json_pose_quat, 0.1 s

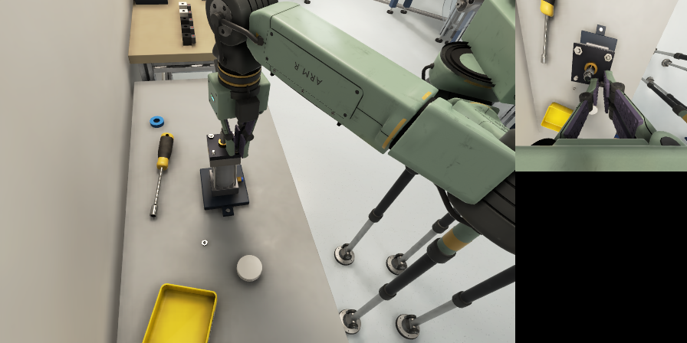R 625 120 164, 1 0 -100, -87 -50 0, 8. Base. Camera 575 513 584, 1 -63 -78, -99 -11 8
{"arm": {"position": [0.625, 0.120, 0.164], "rotation": [0.000, -0.866, 0.500, -0.004], "gripper": 0.008}, "base": [0.000, 0.000, 0.000]}

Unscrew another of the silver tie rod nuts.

{"arm": {"position": [0.623, 0.119, 0.165], "rotation": [0.000, -0.743, 0.670, -0.003], "gripper": 0.016}}
